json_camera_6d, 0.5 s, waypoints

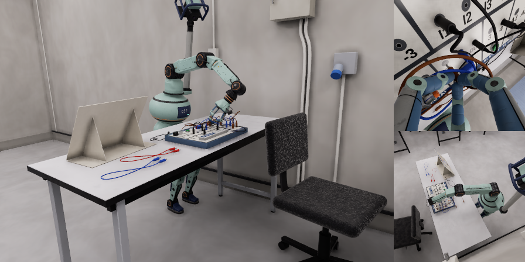R 84 -68 1724, -64 74 19, -77 -63 -13, 6, tips 0 -17 147, 8 1 143, -8 1 143. Base. Camera 1174, -3 -97 -23
{"arm": {"position": [0.084, -0.068, 1.724], "rotation": [-0.028, 0.231, -0.973, -0.766, -0.630, -0.128], "gripper": 0.006, "thumb": [0.000, -0.017, 0.147], "index": [0.008, 0.001, 0.143], "middle": [-0.008, 0.001, 0.143]}, "base": [0.000, 0.000, 0.000]}

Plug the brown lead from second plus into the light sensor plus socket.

{"arm": {"position": [0.085, -0.060, 1.726], "rotation": [-0.025, 0.236, -0.971, -0.772, -0.622, -0.131], "gripper": 0.000, "thumb": [0.000, -0.018, 0.147], "index": [-0.002, 0.001, 0.137], "middle": [0.001, 0.001, 0.139]}, "base": [0.000, 0.000, 0.000]}
